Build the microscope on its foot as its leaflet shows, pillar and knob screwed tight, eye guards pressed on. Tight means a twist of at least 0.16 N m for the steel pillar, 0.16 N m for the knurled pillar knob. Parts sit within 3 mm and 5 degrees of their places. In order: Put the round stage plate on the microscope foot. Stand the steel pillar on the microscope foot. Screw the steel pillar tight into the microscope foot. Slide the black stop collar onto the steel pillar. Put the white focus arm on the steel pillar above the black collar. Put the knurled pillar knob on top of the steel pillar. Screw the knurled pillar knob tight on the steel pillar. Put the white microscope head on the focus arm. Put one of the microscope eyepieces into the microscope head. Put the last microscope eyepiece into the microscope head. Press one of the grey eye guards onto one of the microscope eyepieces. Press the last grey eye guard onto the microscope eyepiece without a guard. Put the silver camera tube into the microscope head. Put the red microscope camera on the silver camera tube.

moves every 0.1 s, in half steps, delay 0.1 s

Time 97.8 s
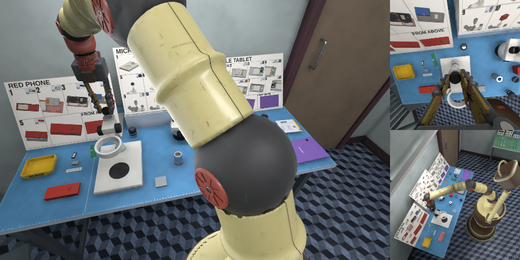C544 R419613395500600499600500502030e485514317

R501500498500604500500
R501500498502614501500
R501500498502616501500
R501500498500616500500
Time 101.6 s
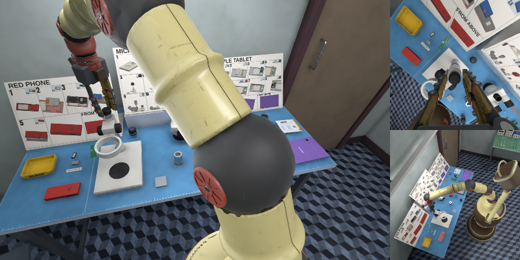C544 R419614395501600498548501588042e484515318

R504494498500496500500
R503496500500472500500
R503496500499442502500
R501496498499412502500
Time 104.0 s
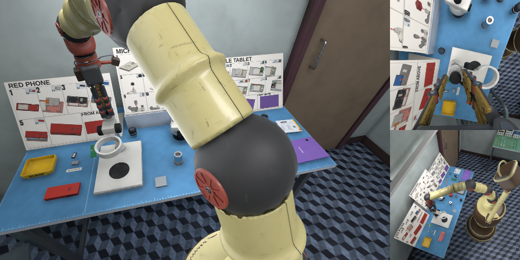C544 R419614395501600500555499416042e485515317

R502496497500382500500
R502496497500380500500
R504496498500384500500
R504496498500400500500
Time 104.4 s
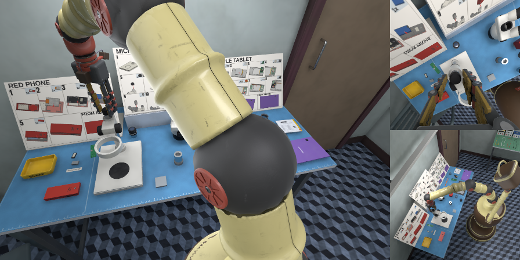C544 R419614395501600500600499497042e484515317

R502496497500422500479
R502496497500456500500
R502496497500484500500
hold
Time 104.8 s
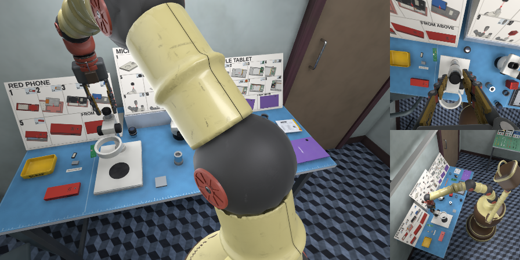C544 R419614395501600500591499542039e484515317

hold
hold
hold
hold
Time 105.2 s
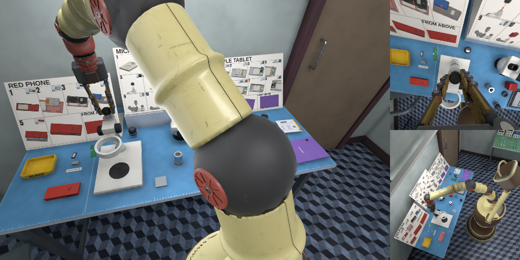C544 R419614395501600500591499542030e484515317

R503496500500504500500
R503496500500528500500
R503496500502556501500
R503496500502586501500
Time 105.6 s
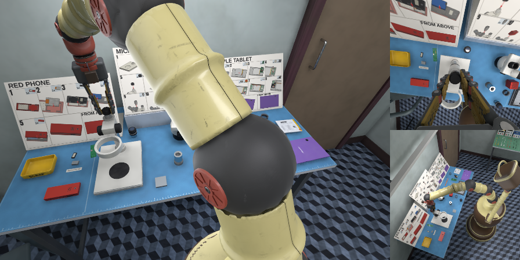C544 R419614395501600499595499530030e484515317

R503496500500604500500
R503496500500614500500
R503496500502616501500
R503496500502616501500
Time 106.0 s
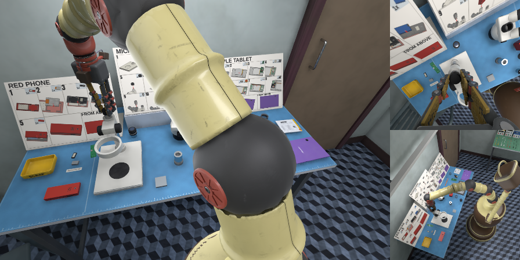C544 R419614395501600499594499467030e484515318

R501496498501616498500
R501496498501616498500
R501496498503616500500
R503496500502616501500
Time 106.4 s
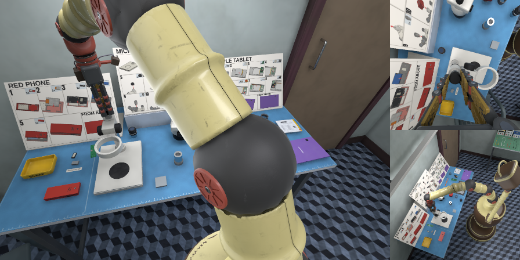C544 R419614395501600499529499404030e484515317

R503496500502614501500
R503496500502614501500
R501496498501616498500
R501496498501616498500
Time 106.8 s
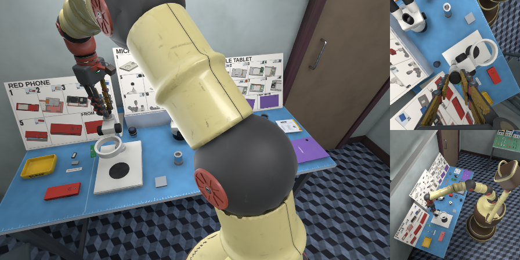C544 R419614395501600499459499409030e485515317

R503496500503616500500
R503496500503616500500
R503496500503616500500
R503496500501616498500
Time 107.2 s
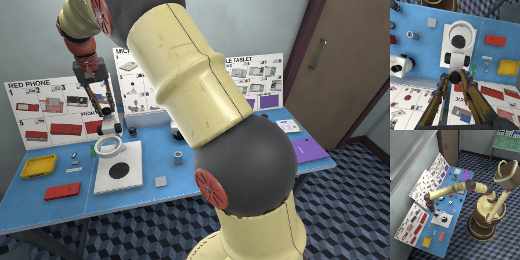C544 R419614395501600499405500470030e484515318

R503496500501616498500
R503496500501616498500
R503496500501616498500
R503496500501616498500
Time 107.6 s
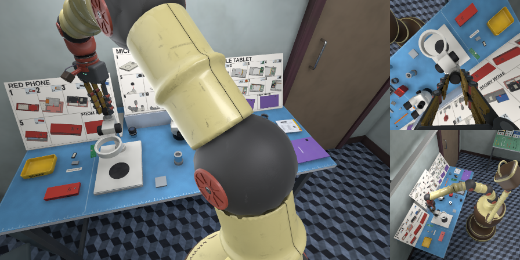C544 R419614395500600499413501550030e485515317

R503496500501612498500
R503496500501596498500
R503496500501576498500
R503496500501544498500
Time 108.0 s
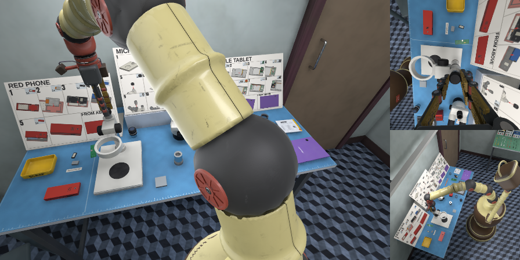C544 R419614395500600499474501596030e485515317

hold
hold
hold
R503496500500500500515
R503496500500500500512
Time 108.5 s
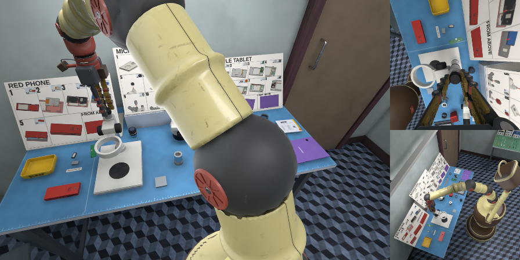C544 R419614395501600499493501600030e484515317

hold
hold
hold
hold
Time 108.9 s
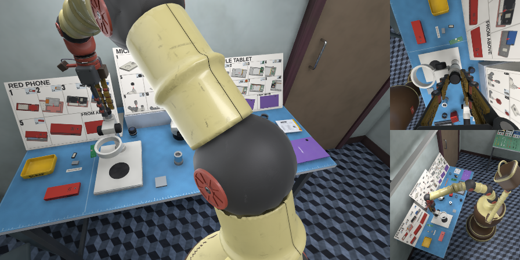C544 R419614395501600499494501600037e484515318

hold
hold
R502496497500484500500
R504496498500458500500
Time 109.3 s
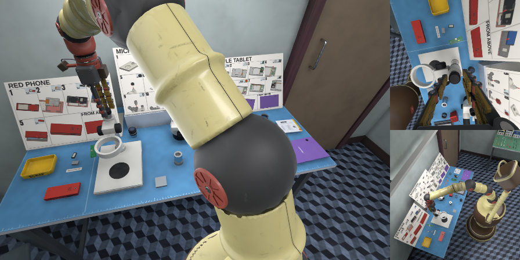C544 R419614395501600499492501600042e484515317

R504496498500428500500
R504496498502404501500
R502496497500390500500
R502496497500386500500
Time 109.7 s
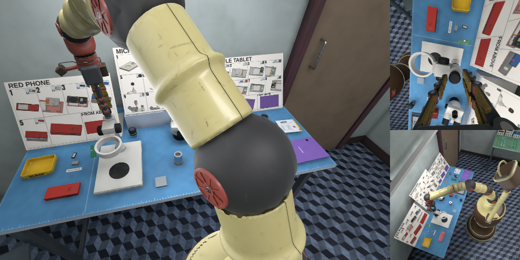C544 R419614395501600500449501586042e485515317

R501496498500384500500
R503496500499384502500
R503496500500384500500
R504496498500384500500
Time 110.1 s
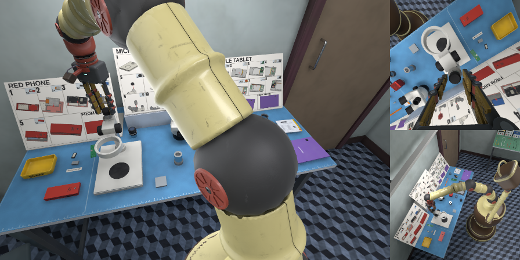C544 R419614395501600500402501520042e485515317

R502496497500384500500
R502496497500386500500
R501496498500386500500
R501496498500384500500
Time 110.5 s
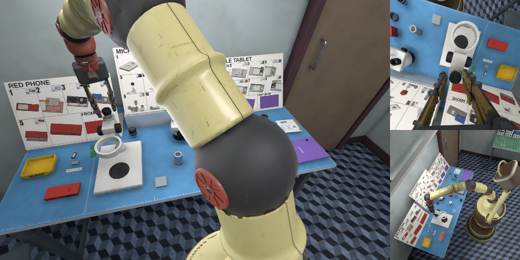C544 R419614395501600500419500442042e485515317

R503496500500384500500
R504496498500384500500
R502496497500384500500
R502496497500384500500
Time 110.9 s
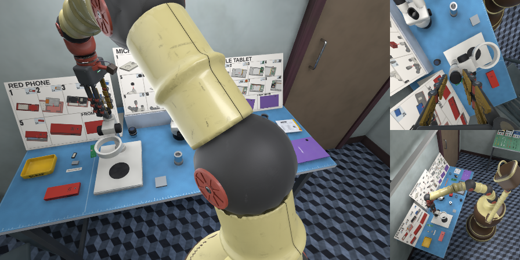C544 R419614395501600500489500401042e485515317

R501496498500386500500
R501496498500386500500
R502496497500384500500
R502496497500384500500
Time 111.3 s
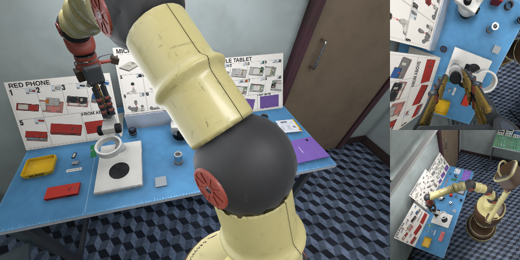C544 R419614395501600500566499424042e484515317

R502496497500384500500
R502496497499384502500
R504498498499394502500
R504496498500412500500
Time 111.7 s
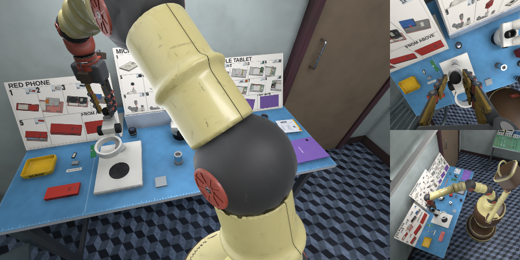C544 R419614395501600499600499498042e484515317

R502496497500442500480
R501496498500472500500
hold
hold
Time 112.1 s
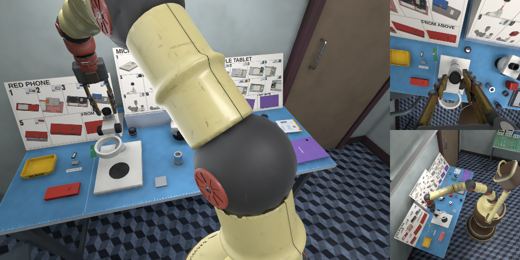C544 R419614395501600499590499543041e484515318

R502496497
hold
hold
hold
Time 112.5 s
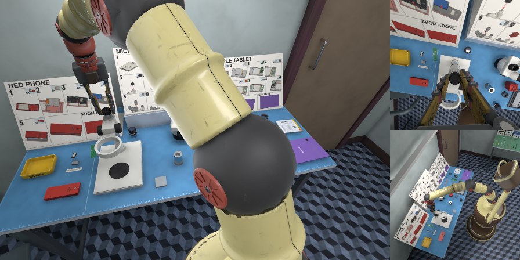C544 R419614395501600499591499542030e484515317

R502496497500516500500
R504496498500542500500
R504496498500572500500
R502496497502596501500
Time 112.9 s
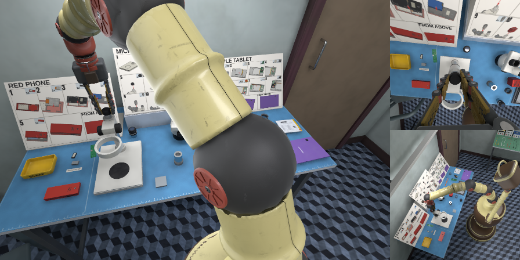C544 R419614395501600499597499524030e484515318

R502496497500610500500
R502496497500614500500
R502496497500616500500
R501496498501616498500
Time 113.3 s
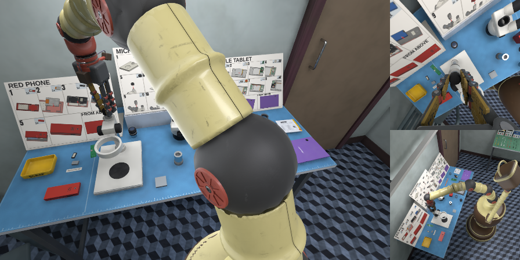C544 R419614395501600499590499457030e485515317

R501496498500616500500
R501496498500616500500
R501496498500616500500
R500496500500616500500
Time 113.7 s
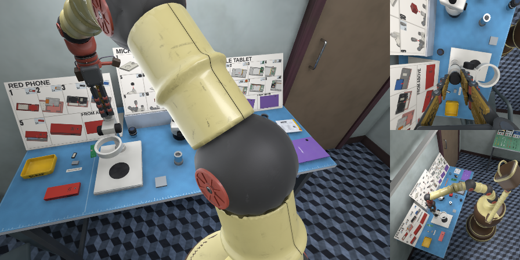C544 R419614395501600499519499402030e485515317

R500496500500616500500
R500496500500616500500
R500496500501614498500
R502496501503616500500
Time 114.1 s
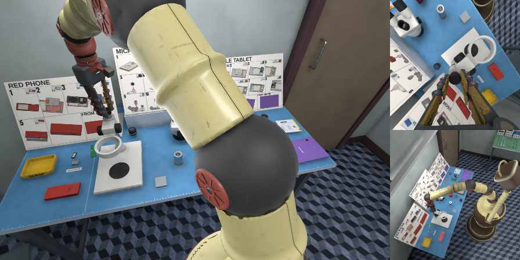C544 R419614395501600499440500420030e484515318

R502496501502616501500
R502496501503616500500
R502496501503616500500
R503496502503616500500
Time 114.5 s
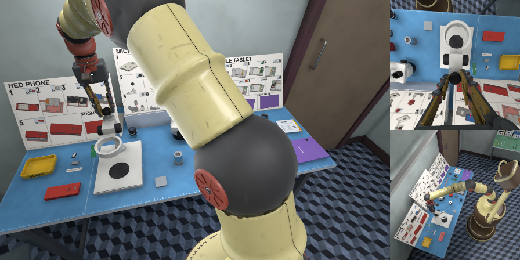C544 R419614394501600499402501480030e484515318

R503496502503616500500
R503496502501616498500
R503496502501616498500
R504496501501616498500
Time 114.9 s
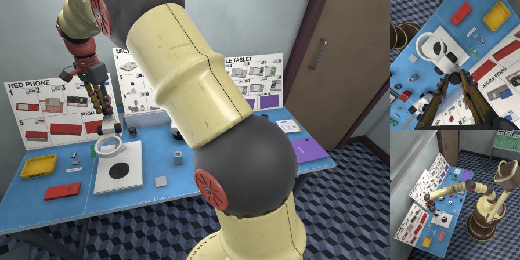C544 R419614395500600499419501559030e484515318

R504496501501606498500
R504496501501588498500
R506496499501560498500
R506496499501528498500
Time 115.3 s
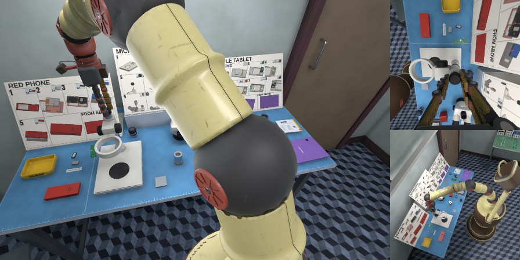C544 R418614395500600499481501598030e484515317

hold
hold
R506496499501498498515
R506496499501498498512
